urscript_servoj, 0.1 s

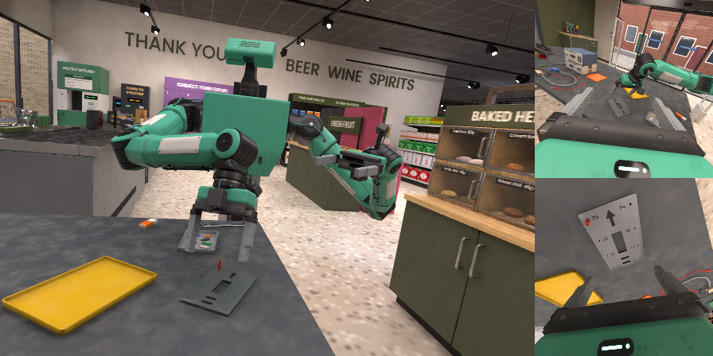R joints 75 7 -70 67 -133 89 -99, 767 -4 88, 40 -7 -91, 43 89 12, 110. L joints 21 47 -4 118 -85 46 -26, 599 251 255, 61 -79 -9, -79 -61 5, 110. Torso joints 564. Camera 1326 50 343, -98 5 -18, 3 99 11
servoj([1.3027, 0.1282, -1.2280, 1.1777, -2.3242, 1.5573, -1.7276]) # right
rq_move(0) # right
servoj([0.3607, 0.8277, -0.0730, 2.0540, -1.4834, 0.7946, -0.4614]) # left
rq_move(0) # left
set_torso([0.564])

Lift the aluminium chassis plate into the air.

servoj([1.3166, 0.0529, -1.2823, 1.0239, -2.3189, 1.5285, -1.8711]) # right
servoj([0.3620, 0.8278, -0.0744, 2.0555, -1.4851, 0.7943, -0.4597]) # left
